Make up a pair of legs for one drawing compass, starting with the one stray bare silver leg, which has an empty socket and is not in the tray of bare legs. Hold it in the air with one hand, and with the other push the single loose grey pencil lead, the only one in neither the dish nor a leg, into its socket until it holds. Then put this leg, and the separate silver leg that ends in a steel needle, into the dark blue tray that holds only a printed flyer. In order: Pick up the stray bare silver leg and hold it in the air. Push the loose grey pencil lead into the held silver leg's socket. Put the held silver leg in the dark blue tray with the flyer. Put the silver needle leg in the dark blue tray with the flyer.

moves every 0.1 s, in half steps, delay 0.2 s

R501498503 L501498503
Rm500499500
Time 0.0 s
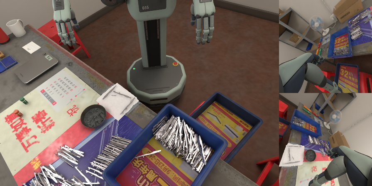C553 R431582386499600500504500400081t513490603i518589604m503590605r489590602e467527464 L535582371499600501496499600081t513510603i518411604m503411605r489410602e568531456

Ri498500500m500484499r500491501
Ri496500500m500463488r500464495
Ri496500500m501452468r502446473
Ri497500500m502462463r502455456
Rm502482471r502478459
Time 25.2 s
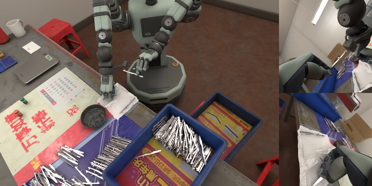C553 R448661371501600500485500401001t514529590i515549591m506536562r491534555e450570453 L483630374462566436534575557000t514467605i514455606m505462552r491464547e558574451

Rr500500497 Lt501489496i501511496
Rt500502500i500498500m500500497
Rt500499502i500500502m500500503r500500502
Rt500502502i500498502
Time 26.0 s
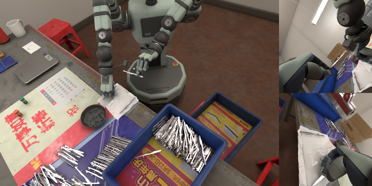C553 R448660371501600500485500401000t515534591i516545591m506536562r491534555e450570454 L483630374462566436534575557000t514466605i514455606m505462552r491464547e558574451

Rt501504497i501496498m500500498r500500498
Rt501505497m500500497
Rr500500497
Rm500500497 Lt501490497
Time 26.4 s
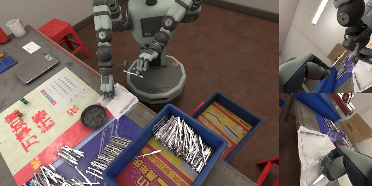C553 R448660371501600500485500401000t515534591i516544592m506536562r491534555e450570454 L483630374462566436534575557000t514466605i514455606m505462552r491464547e558574451

Rm500500497r500500498
Rr500500498
hold
R502498501m500500498r500501498
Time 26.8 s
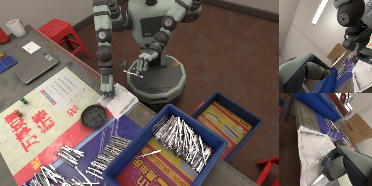C553 R448660371501600500485500401000t515534591i516544592m506537559r491534552e450570454 L483630374462566436534575557000t514467605i514455606m505462552r491464547e558574451

R502484501
R502462501
R499434502m500501498r500501499
R500416504501500498500
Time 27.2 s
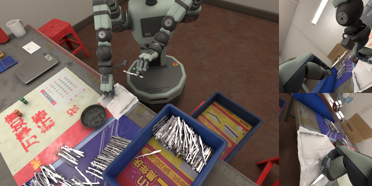C553 R448659371501600500485501401000t515535591i516544592m506537555r491535549e450569454 L483630374462567436534575557000t513467605i514455606m505462552r491464547e558574451

R503408511509504496500
R503416518519506492500
R503444525526508488500
R504472528531510483500
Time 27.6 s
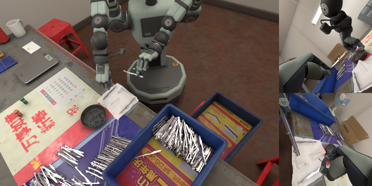C553 R448644372502600503484503401000t515535591i516544592m506538554r491535549e449566462 L483630374462566436534575557000t513467605i514455606m505462552r491464547e558574451

R504486528534512483500 Lt500489496
R505490531533512484500
R505492531533512484500
R505492531533512484500
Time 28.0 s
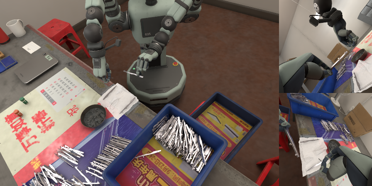C553 R449636379515596525478528407000t515535591i516544592m506538554r491535549e446566463 L483630374462566436534575557000t513467605i514455606m505462552r491464547e558574451

R503492530531512483500
R504492528530510485500
R506494525527508486500
R513494517523508488500
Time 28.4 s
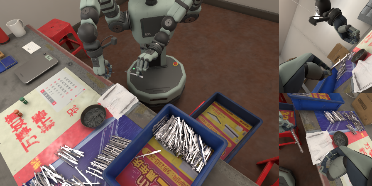C553 R451634385527587542475548416000t515535591i516544592m506538554r491535549e442567460 L483630374462566436534575557000t512467605i514455606m505462552r491464547e558574451

R522494506517506491500
R529496499510504494500
R532498493
R526498492503500499500
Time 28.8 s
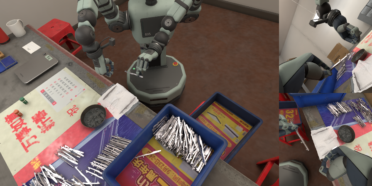C553 R453633388537576554475563427000t515535591i516544592m506538554r491535549e439569457 L483630374462566436534575557000t512467605i514455606m505462552r491464547e558574451

R515498495
R505498499500500500500
hold
hold
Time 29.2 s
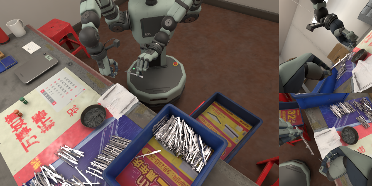C553 R458633387538574556476566429000t515535591i516544592m506538554r491535549e440570454 L483630374462566436534575557000t512467605i514455606m505462552r491464547e558574451

R501500503
hold
hold
Lt503490497
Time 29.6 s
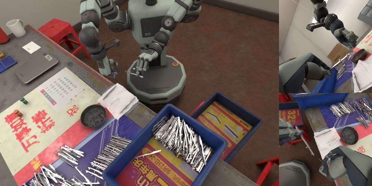C553 R458633387538574555476566429000t515535591i516544592m506538554r491535549e440570454 L483630374462566436534575557000t512467605i514455606m505462552r491464547e558574451

hold
hold
R504500505498512496500
R509504508498522492500
R510506511497526489500
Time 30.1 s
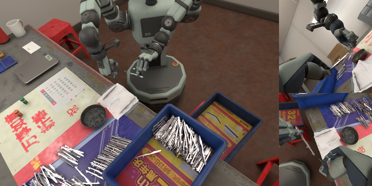C553 R458633387538574555476566429000t515535591i516544592m506538554r491535549e440570454 L483630374462566436534575557000t513467605i514455606m505462552r491464547e558574451

R509506508497526489500
R509506508496528491500
R512506507498526492500
R511504504499516495500
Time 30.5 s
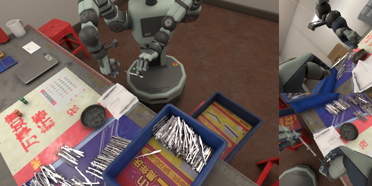C553 R460634388551572546468566432000t515535591i516544592m506538554r491535549e434570457 L483630374462566436534575557000t513467605i514455606m505462552r491464547e558574451

R510500499
hold
R504498500
hold
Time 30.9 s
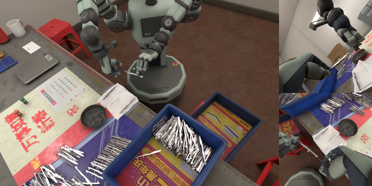C553 R463635388560570539463567436000t515535591i516544592m506538554r491535549e431570459 L483630374462566436534575557000t513467605i514455606m505462552r491464547e558574451

R502498501
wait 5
R500498500501500503500
R501496498501498505500
R501496498502498504500
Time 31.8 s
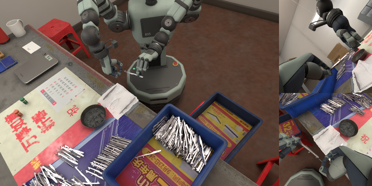C553 R463635388559570539463567435000t515535591i516544592m506538554r491535549e431570459 L483630374462566436534575557000t513467605i514455606m505462552r491464547e558574451

hold
hold
hold
hold
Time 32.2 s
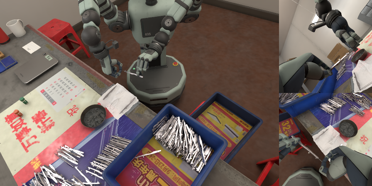C553 R463635387558571540462567436000t515535591i516544592m506538554r491535549e433570458 L483630374462566436534575557000t513467605i514455606m505462552r491464547e558574451

hold
R504498500
R505498499
R508498498
R509496496
R510496494
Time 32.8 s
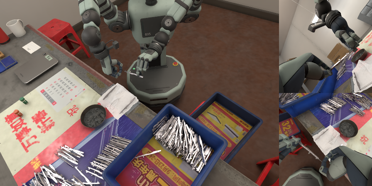C553 R463635387558571540462567436000t515535591i516544592m506538554r491535549e433570458 L483630374462566436534575557000t513467605i514455606m505462552r491464547e558574451

R509498496
R507498500
R504498500
hold
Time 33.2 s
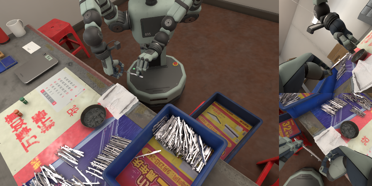C553 R465635386558571540462567436000t515535591i516544592m506538554r491535549e434570456 L483630374462566436534575557000t513467605i514455606m505462552r491464547e558574451

Lt501489496
hold
hold
hold
hold
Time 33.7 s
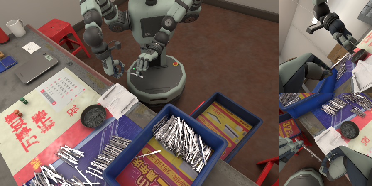C553 R465634385558571540462567436000t515535591i516544592m506538554r491535549e434570456 L483630374462566436534575557000t512467605i514455606m505462552r491464547e558574451

Rt500502499i500498499
Rt499500500i500499500
Rt500499500i500501500
hold
Rt500498500i500502500
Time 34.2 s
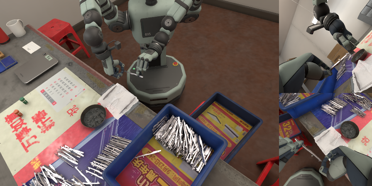C553 R465634385558571540462567436000t514534591i516544592m506538554r491535549e434570456 L483630374462566436534575557000t512467605i514455606m505462552r491464547e558574451

Rt500497500i499503500m500500501r500500501
Rt500494500i499506500m500499504r500499504
Rm500500505
Rm500500505r500499504
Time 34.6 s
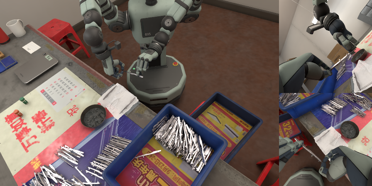C553 R465634385558571540462567436000t514532591i516547592m506538554r491535549e434570456 L483630374462566436534575557000t512467605i514455606m505462552r491464547e558574451

Rm500500505r500499503
hold
Rr500500502
hold
